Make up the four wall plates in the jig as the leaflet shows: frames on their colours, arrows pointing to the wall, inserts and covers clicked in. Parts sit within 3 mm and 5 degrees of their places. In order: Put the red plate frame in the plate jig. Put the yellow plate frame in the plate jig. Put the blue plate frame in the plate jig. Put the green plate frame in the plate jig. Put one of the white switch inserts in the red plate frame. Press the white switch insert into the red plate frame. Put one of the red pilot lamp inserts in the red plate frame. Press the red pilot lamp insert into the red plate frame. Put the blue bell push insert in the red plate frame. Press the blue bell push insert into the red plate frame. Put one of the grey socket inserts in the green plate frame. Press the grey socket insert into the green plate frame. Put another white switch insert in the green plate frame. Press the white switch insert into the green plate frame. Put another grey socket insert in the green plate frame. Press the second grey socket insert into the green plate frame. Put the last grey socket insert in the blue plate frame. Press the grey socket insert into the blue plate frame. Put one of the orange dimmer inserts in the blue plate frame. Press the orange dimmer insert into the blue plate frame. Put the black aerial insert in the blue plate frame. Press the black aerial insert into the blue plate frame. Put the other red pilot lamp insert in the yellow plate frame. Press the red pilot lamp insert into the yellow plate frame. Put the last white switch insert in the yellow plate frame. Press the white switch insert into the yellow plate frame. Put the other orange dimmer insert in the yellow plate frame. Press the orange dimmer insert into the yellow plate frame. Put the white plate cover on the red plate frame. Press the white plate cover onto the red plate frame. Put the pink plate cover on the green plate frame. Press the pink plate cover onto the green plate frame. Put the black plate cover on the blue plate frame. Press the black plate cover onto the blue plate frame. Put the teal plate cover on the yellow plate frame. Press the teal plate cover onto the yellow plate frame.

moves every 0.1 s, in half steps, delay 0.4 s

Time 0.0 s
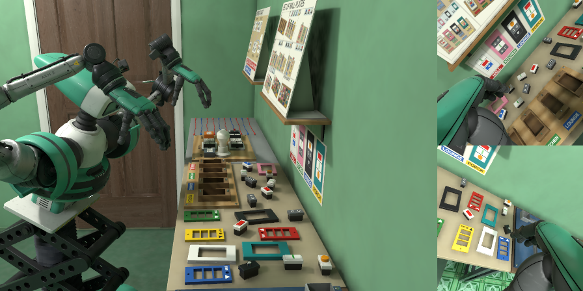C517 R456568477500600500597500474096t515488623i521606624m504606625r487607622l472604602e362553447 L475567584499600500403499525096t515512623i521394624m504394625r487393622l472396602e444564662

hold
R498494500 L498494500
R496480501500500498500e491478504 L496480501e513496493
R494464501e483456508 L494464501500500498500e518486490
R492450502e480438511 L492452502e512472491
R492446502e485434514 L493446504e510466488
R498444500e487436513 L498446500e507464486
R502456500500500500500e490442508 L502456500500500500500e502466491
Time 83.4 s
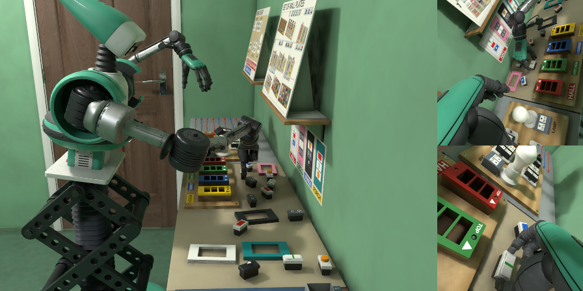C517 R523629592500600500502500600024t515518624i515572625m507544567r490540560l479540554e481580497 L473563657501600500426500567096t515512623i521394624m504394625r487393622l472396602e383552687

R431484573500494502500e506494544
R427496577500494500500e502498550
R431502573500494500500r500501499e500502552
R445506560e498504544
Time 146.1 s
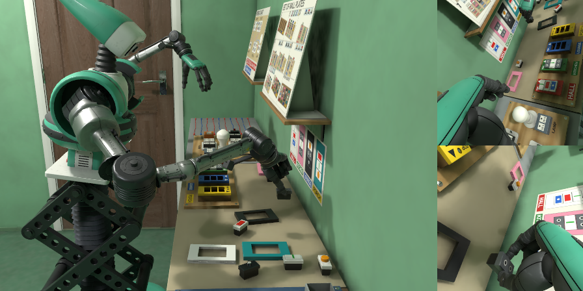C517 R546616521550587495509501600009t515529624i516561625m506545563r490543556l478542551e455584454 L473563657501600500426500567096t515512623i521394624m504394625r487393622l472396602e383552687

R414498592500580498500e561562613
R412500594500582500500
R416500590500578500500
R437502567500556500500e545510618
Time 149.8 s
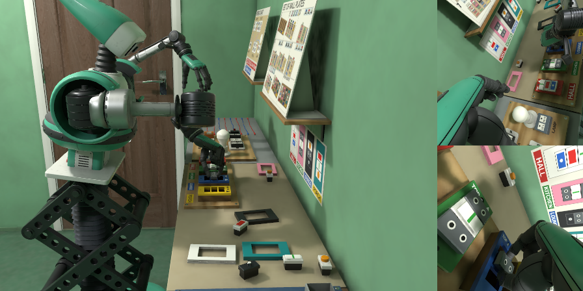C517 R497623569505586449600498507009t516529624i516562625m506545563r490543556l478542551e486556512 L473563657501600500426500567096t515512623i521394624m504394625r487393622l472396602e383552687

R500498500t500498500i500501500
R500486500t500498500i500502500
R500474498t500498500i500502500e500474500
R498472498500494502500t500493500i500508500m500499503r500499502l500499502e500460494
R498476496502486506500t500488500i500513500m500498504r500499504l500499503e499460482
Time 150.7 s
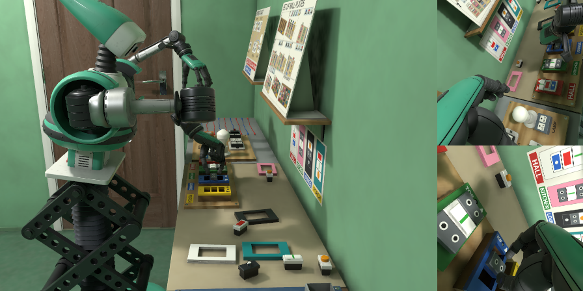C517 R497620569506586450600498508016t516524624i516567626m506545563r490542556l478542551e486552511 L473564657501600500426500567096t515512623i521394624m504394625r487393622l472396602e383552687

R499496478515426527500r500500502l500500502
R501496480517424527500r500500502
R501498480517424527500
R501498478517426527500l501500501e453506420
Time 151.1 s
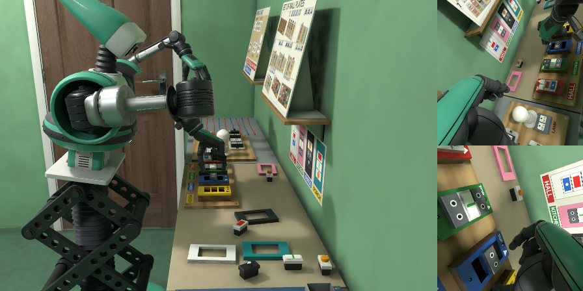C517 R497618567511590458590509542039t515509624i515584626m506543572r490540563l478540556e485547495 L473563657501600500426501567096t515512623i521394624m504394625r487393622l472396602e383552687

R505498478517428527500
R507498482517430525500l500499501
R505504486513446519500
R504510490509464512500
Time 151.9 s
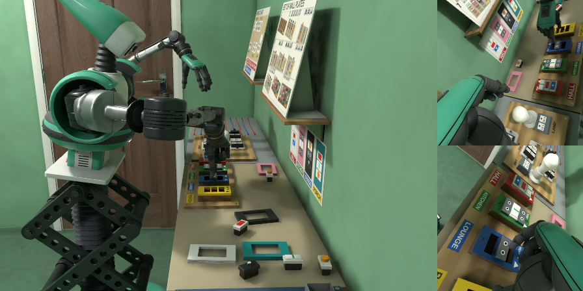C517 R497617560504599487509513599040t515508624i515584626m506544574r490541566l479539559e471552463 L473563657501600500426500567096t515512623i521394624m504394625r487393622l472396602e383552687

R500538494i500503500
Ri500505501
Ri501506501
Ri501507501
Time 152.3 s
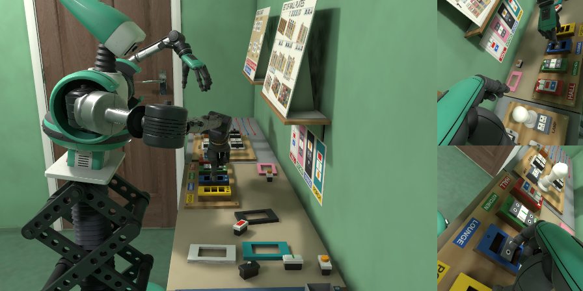C517 R497622560501600492496508600039t515508624i515582625m506544574r490541566l479539560e471555463 L473563657501600500426501567096t515512623i521394624m504394625r487393622l472396602e383552687

hold
Ri500508502
R498530494
R500508494i500509502e508486508
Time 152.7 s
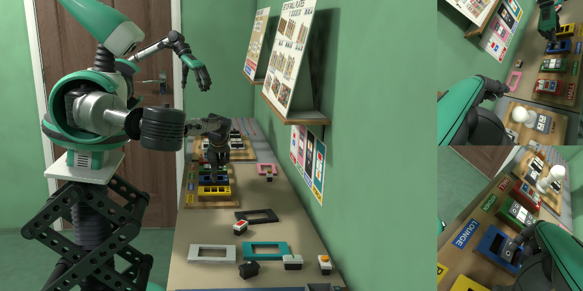C517 R497622560502600495496506600039t515508624i515581624m506544574r490541566l479539560e471557462 L472563657501600500426501567096t515512623i521394624m504394625r487393622l472396602e383552687

R500486496i501510501e508478508
R502480502492500500500
R508476508496500496500i500500499
R525476517498500492500i499495499
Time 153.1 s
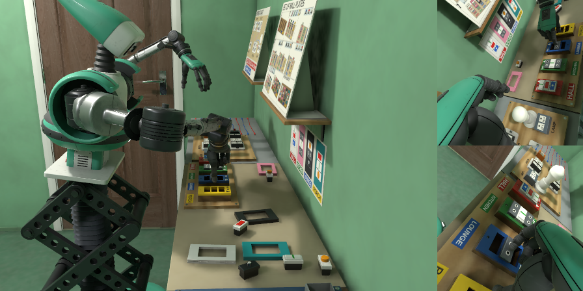C517 R497622560501600495496505600039t515508624i515582625m506544574r490541566l479539560e470557462 L472563657501600500426501567096t515512623i521394624m504394625r487393622l472396602e383552687

R547474530501502484500i499495499
R574482549503502476500i500497500
R597490566505500470500e536492558
R611498577507500466500e539496572
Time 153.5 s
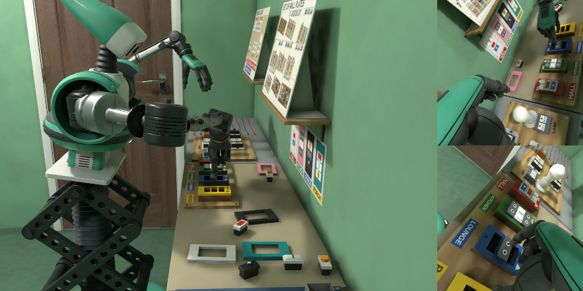C517 R498619560502600491496509600043t515508624i516590626m506544574r490541566l479539560e471554463 L473563657501600500426500567096t515512623i521394624m504394625r487393622l472396602e383552687

R617504579508502462500e537504578
R613516577508502462500e531516577
R603526570508502464500e525524575
R582534554507502472500e517526563
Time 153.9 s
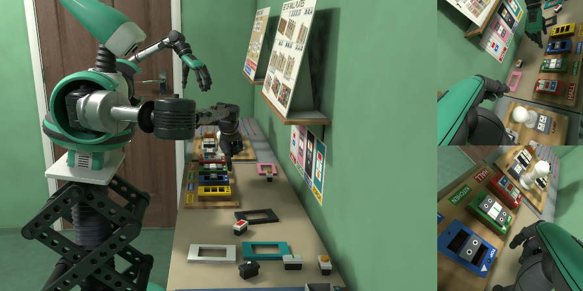C517 R513615569516598493498507600041t515508624i515585626m506544574r490541566l479539560e477552472 L473563657501600500426500567096t515512623i521394624m504394625r487393622l472396602e383552687

R556538538505502480500
R533528519503500486500
R514520507502500492500
hold
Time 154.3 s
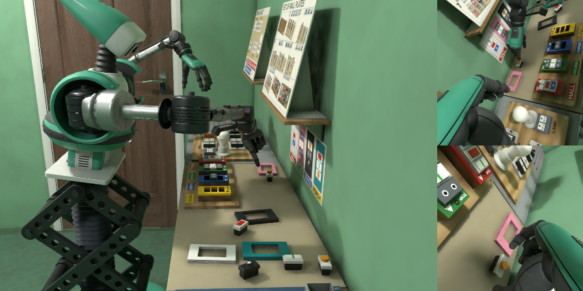C517 R537617585540591497500503600041t515508624i515585626m506544574r490541566l479539560e484555488 L473563657501600500426500567096t515512623i521394624m504394625r487393622l472396602e383552687

R500504500
hold
hold
R502512498500502500500t500502500i500498500
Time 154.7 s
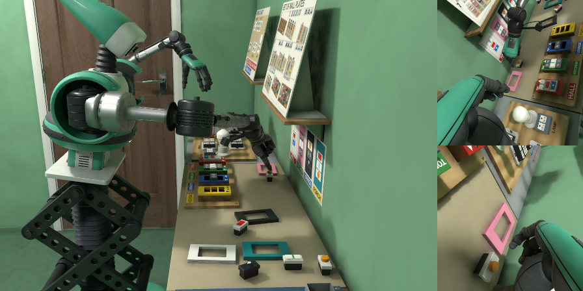C517 R545623591549587499501501600041t515508624i515585626m506544574r490541566l479539560e486559495 L473563657501600500426500567096t515512623i521394624m504394625r487393622l472396602e383552687

R504526496t500504500i500496500
R504532498500502500500t500504500
R502528500t500504500i500496500
R500522500t500504500i500495500
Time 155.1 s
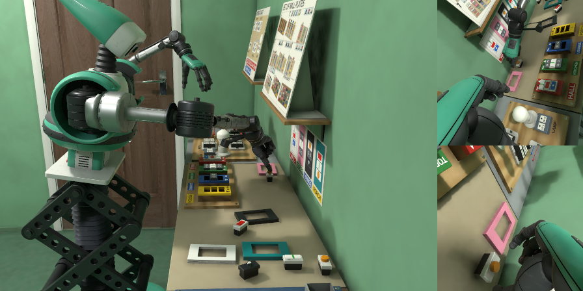C517 R546623591550587499501500600041t515508624i515585626m506544574r490541566l479539560e485559495 L473563657501600500426500567096t515512623i521394624m504394625r487393622l472396602e383552687

R500512500t500504500i500495500
R500506500t500504500i500495500
Rt500504500i500494500
Rt501504500i500494500
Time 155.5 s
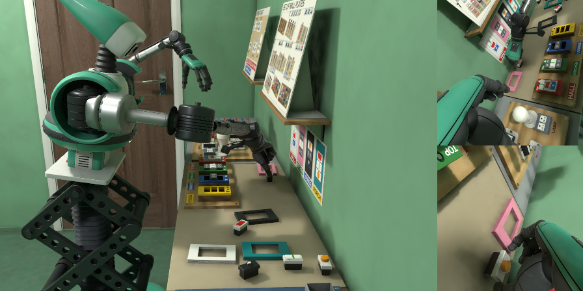C517 R546630590549587498503501600034t515513624i515580626m506544574r490541566l479539560e485562496 L473563657501600500426500567096t515512623i521394624m504394625r487393622l472396602e383552687

Rt501500500i500498500
Rt500504500i500495499
Rt501509499i501491498m500500497r500500497l500500498
Rt500512498i501488497
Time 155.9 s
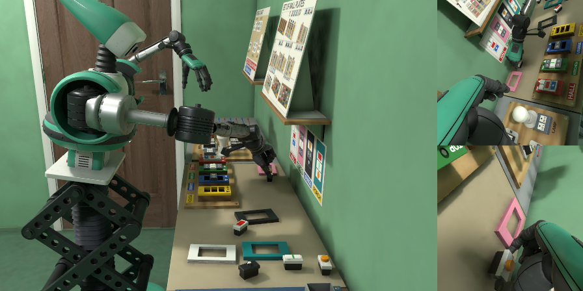C517 R546631590550587498503501600026t515517624i515574626m506544574r490541566l479539560e485563497 L473563657501600500426500567096t515512623i521394624m504394625r487393622l472396602e383552687

Rt501512498i501489498m500500497r500500497l501500497
R498498498t501513498i501488498m500500497r500500497
R498492500m500500497l501501497
R498482500m500500497r500500497
R496466498
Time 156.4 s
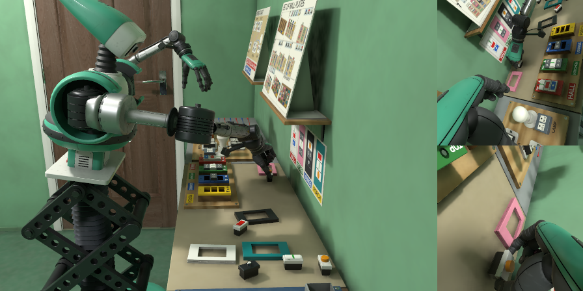C517 R546631590550587498503501600025t515518624i515572625m506544572r490541564l479539558e485563497 L473563657501600500426500567096t515512623i521394624m504394625r487393622l472396602e383552687

R488452493m500500497r500501497l500500498
R469442485e495462466
R447440476500498500500m500500497r500501497l500500498e490458452
R422450463500496500500e481466431
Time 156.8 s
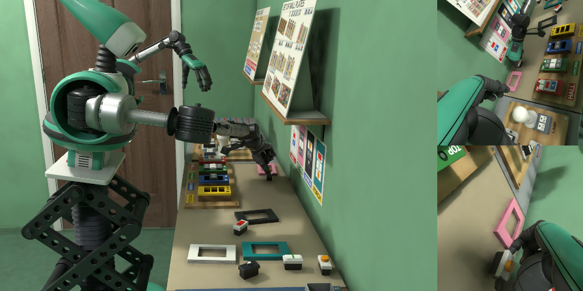C517 R546629590550587498503501600025t515518624i515572626m507544568r490541560l479540555e485562496 L473563657501600500426500567096t515512623i521394624m504394625r487393622l472396602e383552687

R404466454500494500500e475476427
R392484449t500513498m500501499r499501499l500501499
R390494449500496502500
R394504451500494502500
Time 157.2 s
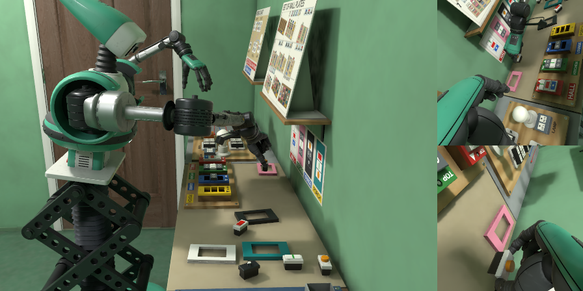C517 R540618587550587498502500600025t515518624i515572626m507544565r490542557l479540553e484556489 L473563657501600500426500567096t515512623i521394624m504394625r487393622l472396602e383552687

R404510454
R424514463498496502500
R445514474e481504475
R469512487
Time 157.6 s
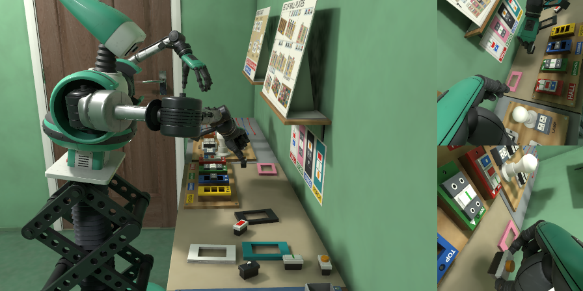C517 R519614578550586501499500600025t514518624i515572626m507545563r490542556l479541551e478553473 L473563657501600500426500567096t515512623i521394624m504394625r487393622l472396602e383552687

R486508495
hold
R500502498
hold
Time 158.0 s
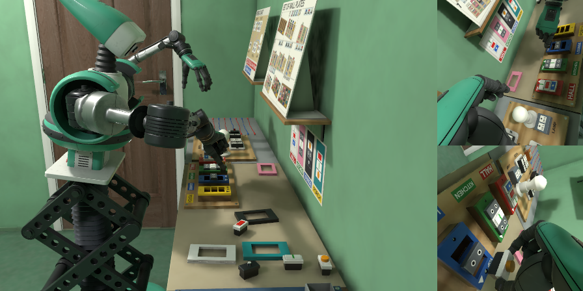C517 R504615570550587502496500600025t514518624i515572626m507545563r490542556l478541551e472555463 L473563657501600500426500567096t515512623i521394624m504394625r487393622l472396602e383552687

hold
hold
R502502498
R506506496
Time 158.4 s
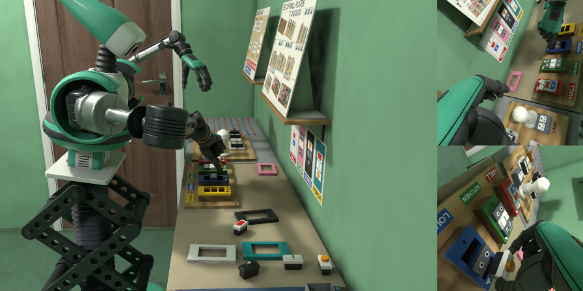C517 R501617569550587501496500600025t514518624i515572626m507545563r490542556l478541551e471556463 L473563657501600500426500567096t515512623i521394624m504394625r487393622l472396602e383552687

R504508496
R502510498
R500510500
R500512500
R500512500
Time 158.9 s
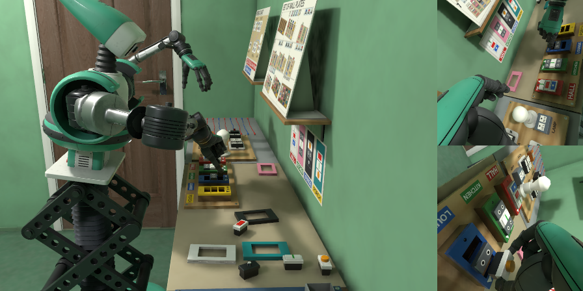C517 R502618569550587501496501600025t514518624i515572626m507545563r490542556l478541551e471556462 L473563657501600500426500567096t515512623i521394624m504394625r487393622l472396602e383552687

R500510500
R500510500
R498510500
R498512500
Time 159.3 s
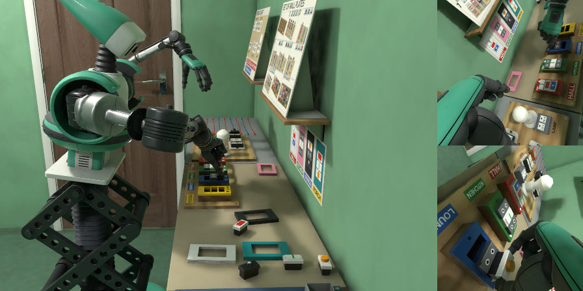C517 R502620569550587501496501600025t514518624i515572626m507545563r490542556l478541551e471557462 L473563657501600500426500567096t515512623i521394624m504394625r487393622l472396602e383552687

R500512500
R500508500
hold
hold
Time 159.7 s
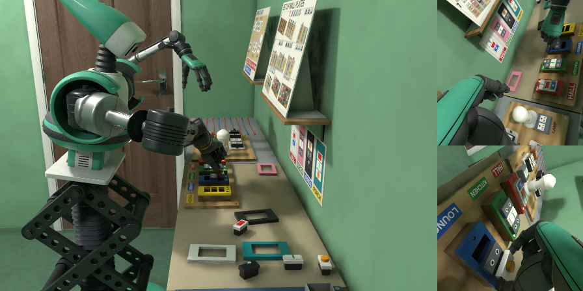C517 R502623569550587501496501600025t514518624i515572626m507545563r490542556l478541551e471559463 L473563657501600500426500567096t515512623i521394624m504394625r487393622l472396602e383552687

R500500500t501512498r500501500l500501500
R500502500t500506499i501494499
R500504500t500499500i500501500r500499500l500499500
Rr500499500l500499500
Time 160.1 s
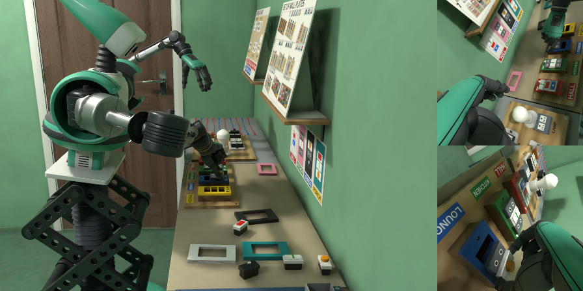C517 R502624569550587501496501600025t514518624i515572626m507545563r490542556l478541551e471560463 L473563657501600500426500567096t515512623i521394624m504394625r487393622l472396602e383552687

R500498498t500499500i500502500
R500484498t500498500i500502500
R500470498t500497500i500503500
R502464496500500506500t500492500i500509500m500499504r500498502l501499502
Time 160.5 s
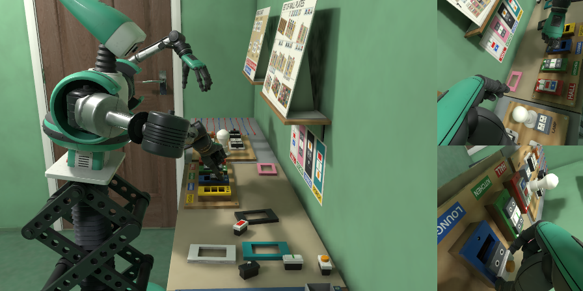C517 R502625569550587501496501600027t514517624i515573626m507545563r490542556l478541551e471560463 L473563657501600500426500567096t515512623i521394624m504394625r487393622l472396602e383552687

R502470490495500518500i500509500m500500506r500499506l501499505
R509480478491502534500m500500506r500499506
R513488469488504550500t501499500m500500506e502490504
R515494467488504556500m500499505r500500502l500500502e504520504
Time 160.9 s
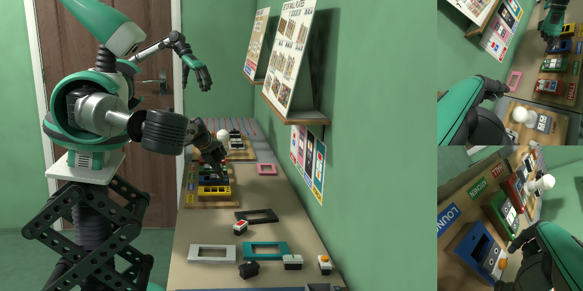C517 R502622568550587501496501600030t514515624i515576626m507545563r490542556l478541551e471559462 L473563657501600500426500567096t515512623i521394624m504394625r487393622l472396602e383552687

R509502470490502552500r500500502e508526510
R505510478492500540500r500500502l500500502
R503522488m500500501r500500502
R500534496498500506500r500500502l501500502
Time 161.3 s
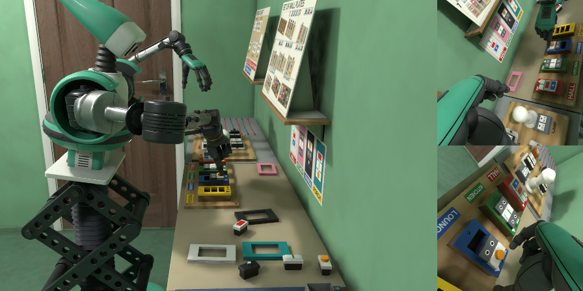C517 R503617563524597495497506600040t515509624i515585626m507544571r490540562l478540556e471553462 L473563657501600500426500567096t515512623i521394624m504394625r487393622l472396602e383552687

R498540498
R498546496
Ri501504501
R500544492i501506501
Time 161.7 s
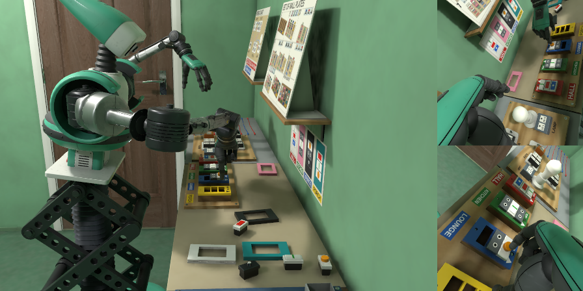C517 R503619559502600491496509599040t515509624i515584625m507543574r490540564l478539558e472557464 L473563657501600500426500567096t515512623i521394624m504394625r487393622l472396602e383552687

R500544492490500504500
Ri501508502
R498542494
R498542494i501509502
